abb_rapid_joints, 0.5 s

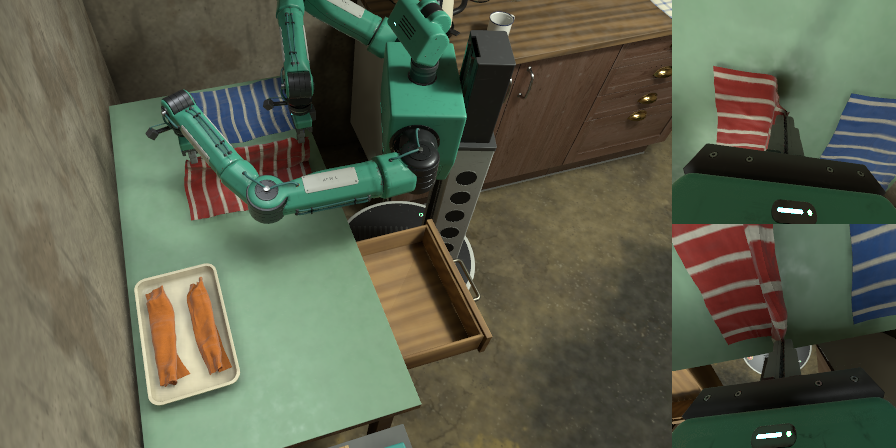R joints 113 17 -101 121 107 -78 82, 398 1 914, 1 -2 -100, 29 -96 3, 3. L joints 89 20 -77 69 86 -100 66, 713 99 914, 0 -3 -100, 29 -96 3, 2. Torso joints 498. Base. Camera 298 1247 2139, -1 -60 -80, -100 -1 2
T_ROB_R: MoveAbsJ [113.2,17.4,-100.8,120.6,107.1,-77.8,82.2], vmax, fine, tool0;
T_ROB_R: g_MoveTo 3.3;
T_ROB_L: MoveAbsJ [88.9,19.7,-77.2,69.0,85.7,-99.8,65.8], vmax, fine, tool0;
T_ROB_L: g_MoveTo 2.4;
Set_torso [498.3];
Set_base [0.0,0.0,0.0];

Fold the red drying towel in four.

T_ROB_R: MoveAbsJ [112.7,6.5,-103.3,115.8,106.0,-80.5,87.2], vmax, fine, tool0;
T_ROB_R: g_MoveTo 6.1;
T_ROB_L: MoveAbsJ [83.9,28.3,-73.8,77.1,86.1,-93.3,64.7], vmax, fine, tool0;
T_ROB_L: g_MoveTo 0.0;
